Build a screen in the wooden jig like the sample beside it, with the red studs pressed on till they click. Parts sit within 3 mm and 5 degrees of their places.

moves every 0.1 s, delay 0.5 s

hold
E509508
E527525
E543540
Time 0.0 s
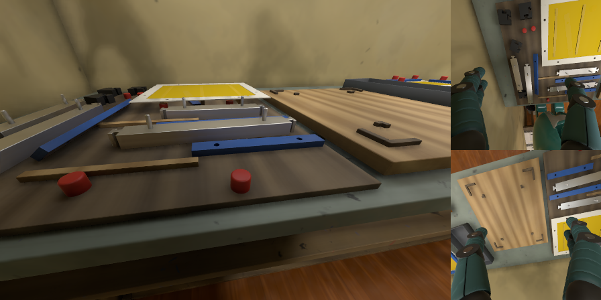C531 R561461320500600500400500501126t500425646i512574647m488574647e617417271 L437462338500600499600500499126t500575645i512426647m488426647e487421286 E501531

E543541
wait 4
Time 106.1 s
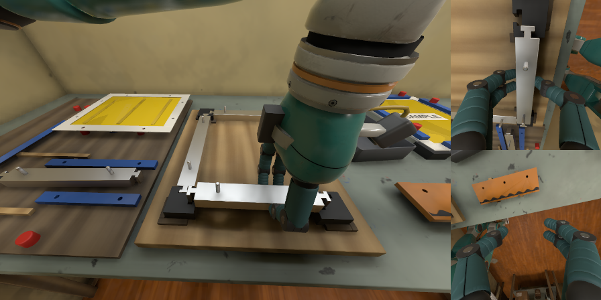C541 R623512261500600499598500481059t500461646i512538647m488538647e638438190 L523546278497600506494506400024t500520644i512479645m488480646e454489295 E512541

L500499501
L500498500
L500496500500499501500
L500496500500499502500
L500497501
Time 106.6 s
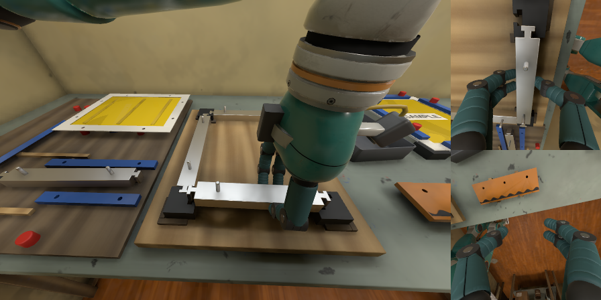C541 R623512261500600499598500481059t500461646i512538647m488538647e637438190 L523546278497600505494505400024t500520644i512479645m488480646e453489295 E512541

L500498501
hold
L500499500
hold
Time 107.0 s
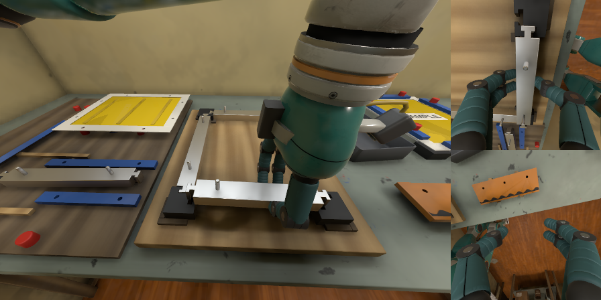C541 R623512261500600499598500481059t500461646i512538647m488538647e637438189 L523545278496600505495505400024t500520644i512479645m488479646e453489295 E512541

hold
L500501499
L499502499500499499500
L499503499
L499503500500500500500
L500503500
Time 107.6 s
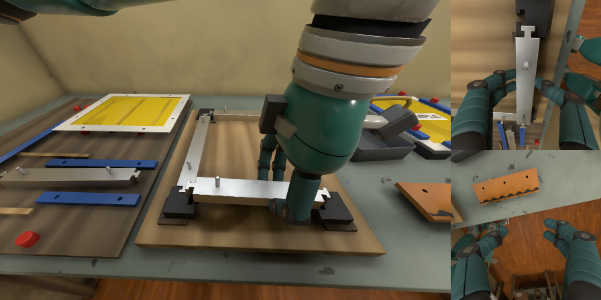C541 R623512261500600499598500481059t500461646i512538647m488538647e637438189 L523544278495600505495505400024t500520644i512479645m488479646e454488295 E512541

L501502499500501501500
hold
L500501499500501500500
L499502499
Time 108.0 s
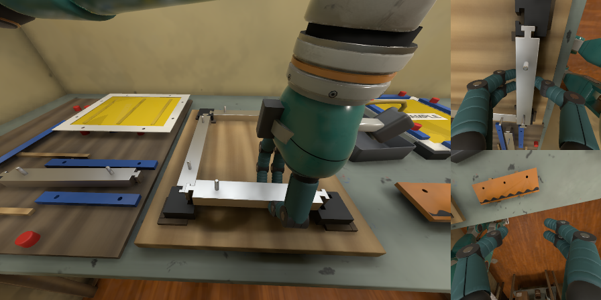C541 R623512261500600499598500481059t500461646i512538647m488538647e637438189 L523546278496600505496505400024t500520644i512479645m488479646e453489295 E512541

L499502498500501500500
L500503499500501500500
L500504499500500499500t500475489i500523491m500522491
hold
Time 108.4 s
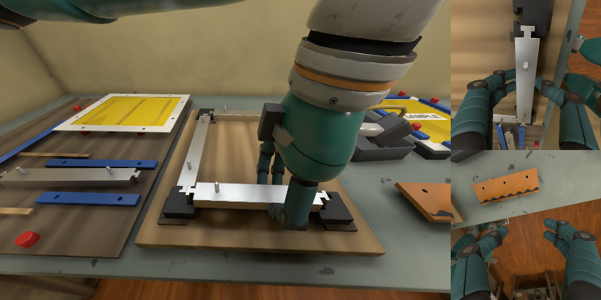C541 R623512261500600499598500481059t500461646i512538647m488538647e637438189 L523546278495600505495505400024t500520644i512479645m488479646e454489295 E512541

L500500500500499499500
L500501500
L500501500500499500500
L500501499500499500500
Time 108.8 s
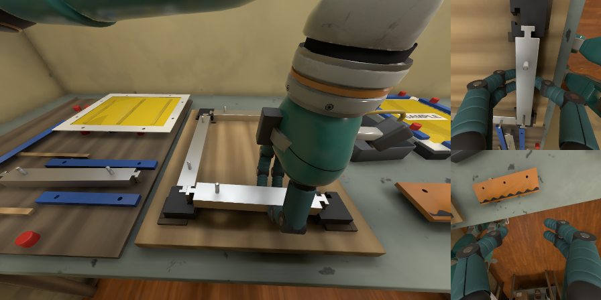C541 R623512261500600499598500481059t500461646i512538647m488538647e637438190 L523547277496600505493505400024t500520644i512479645m488479646e453490295 E512541

L501501499500499499500
L501502499500499499500
L500503500
L500503500500500499500
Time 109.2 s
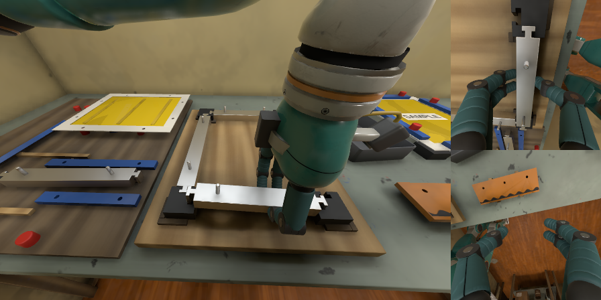C541 R623512261500600499598500481059t500461646i512538647m488538647e637438189 L523548277497600505495505400024t500521644i512480645m488480645e453490295 E512541

L500504500
L499504500
L499505501
L499504501
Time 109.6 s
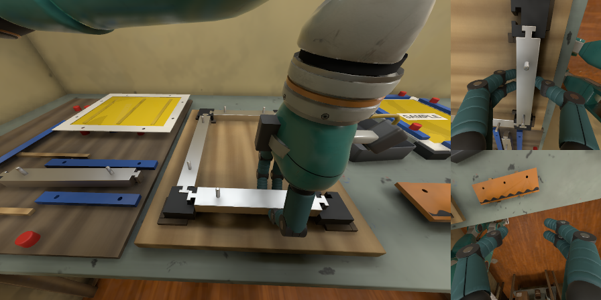C541 R623512261500600499598500481059t500461646i512538647m488538647e637438189 L523548277498600505496505400024t500521644i512480645m488480645e453491295 E512541

L500504500
hold
L500502500
hold
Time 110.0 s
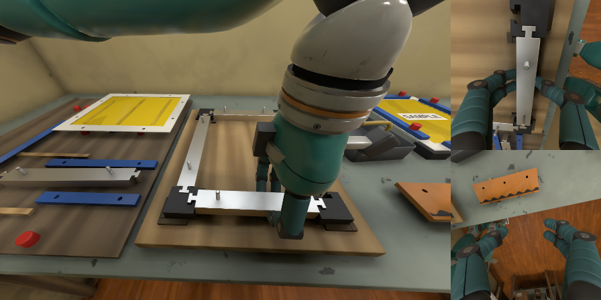C541 R623512261500600499598500481059t500461646i512538647m488538647e637438189 L523550277499600505496505400024t500521644i512480645m488480645e452492294 E512541

hold
L500500500
hold
hold
hold
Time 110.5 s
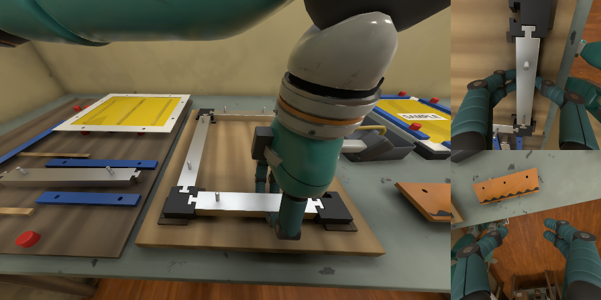C541 R623512261500600499598500481059t500461646i512538647m488538647e637438190 L523551277499600505496505400024t500521644i512480645m488480645e452493294 E512541

L500500500
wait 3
L500501500t500482493i500516494m500515495
Lt500495499i500505499m500505499
Lt500501500i500499500m500499500
Lt500502500i500498500m500498500
L500502500t500503500i500497500m500497500
Lt500504500i500496500m500496500
Lt500506500i500495500m500495500
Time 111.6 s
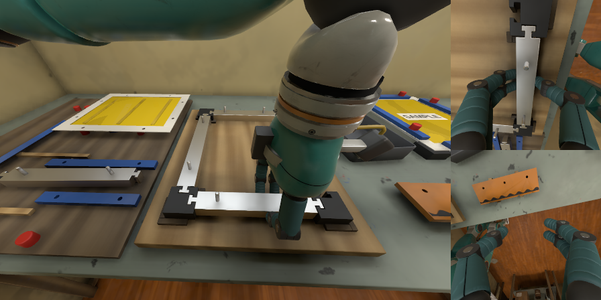C541 R623512261500600499598500481059t500461646i512538647m488538647e637438189 L523551277499600505496505400024t500521644i512480645m488480646e452493294 E512541

Lt500506501i500496501
Lt500506502i500497501m500497501
L500495500t500505502
L499488500t500505501i500499500
L492479502t500501500m500499500
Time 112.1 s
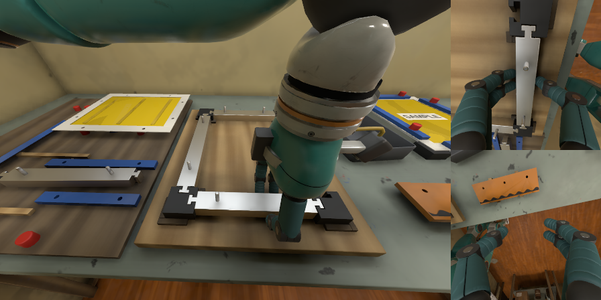C541 R623512261500600499598500481059t500461646i512538647m488538647e637438190 L523552277499600505496505400031t500524644i512476646m488476646e452493294 E512541

L481473503t500498500
L465477507499499499500
L450486510
L440494511499499500500
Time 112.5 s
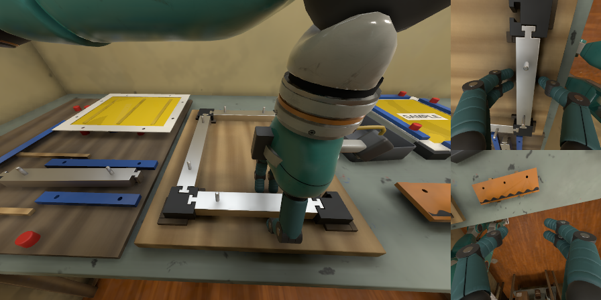C541 R623512261500600499598500481059t500461646i512538647m488538647e637438189 L523551277499600505496505400042t500531646i512472647m488472647e452493294 E512541

L437498511
L436500511500499500500
L436501511e431481477
L436500512499499500500
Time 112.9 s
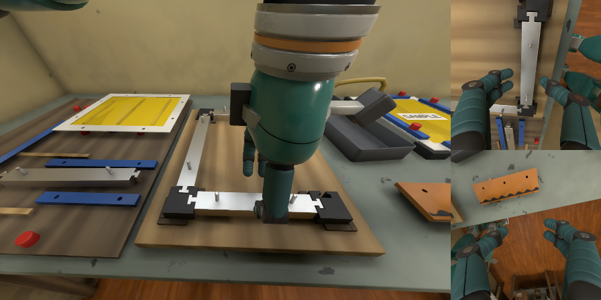C541 R623512261499600499598500481059t500461646i512538647m488538647e637438189 L515541279500600505497505400043t500531646i512471646m488471647e443488296 E512541

L436500512499498500500
L438501512
L440504511
L448507510500499501500
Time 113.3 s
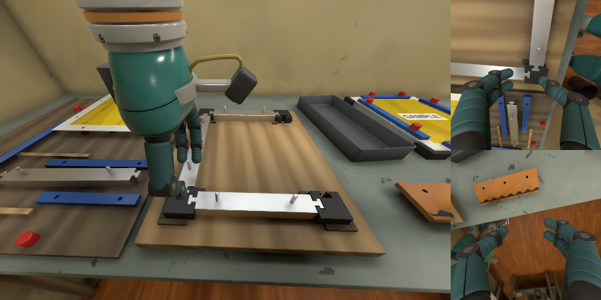C541 R623512261499600499598500481059t500461646i512538647m488538647e637438189 L488539284500600505498505400042t500530646i512471646m488471647e414484292 E512541

L460512507
L474513505500499500500
L485512503
L494507502
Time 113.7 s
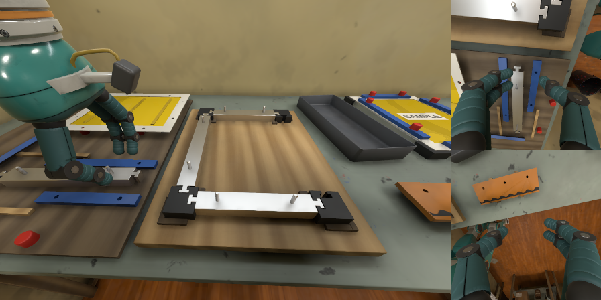C541 R623512261500600499598500481059t500461646i512538647m488538647e638438189 L461540288501600504500504400042t500530646i512471646m488471647e387473276 E512541

L498503500
hold
hold
L501501500t500498499i500501500m500501500
